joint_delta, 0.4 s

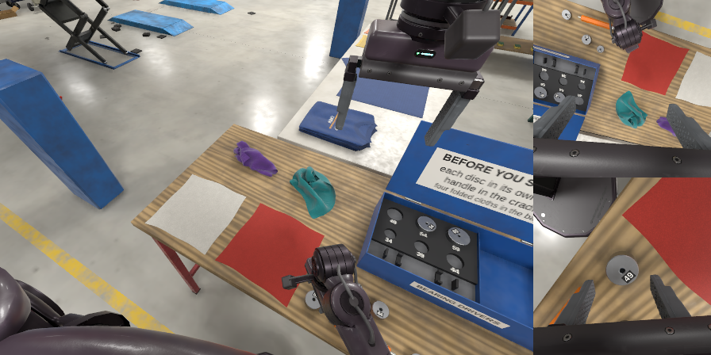R joints -6 7 -37 107 11 -98 83, 351 -48 73, 0 -1 -100, 84 55 0, 66. L joints 165 -9 -140 87 -13 75 -152, 440 -53 550, 0 0 -100, 0 100 0, 110. Torso joints 911. Base. Head 17 49. Camera 128 22 759, 63 20 -75, 30 -96 0

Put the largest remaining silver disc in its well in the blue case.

R489492507466502541490500
